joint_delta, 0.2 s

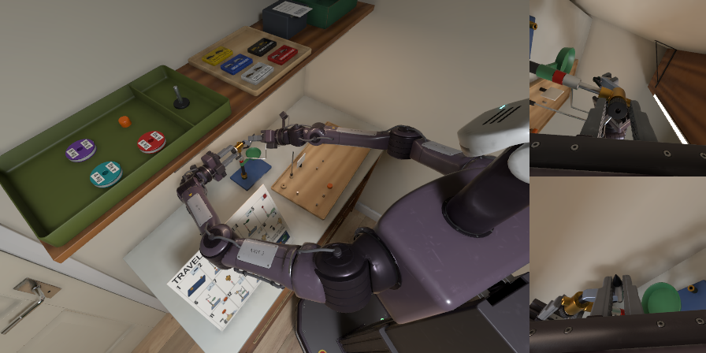R joints 66 5 -81 52 -10 -5 -63, 735 162 217, 64 68 -35, 29 -64 -71, 12. L joints 59 44 -68 42 -22 69 -25, 690 269 233, 42 -91 0, 26 12 96, 31. Torso joints 835. Base. Camera 15 390 988, 55 -20 -81, -41 -91 -5

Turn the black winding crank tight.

R500500500501500500500488 L501500500500498499503469 B500500500
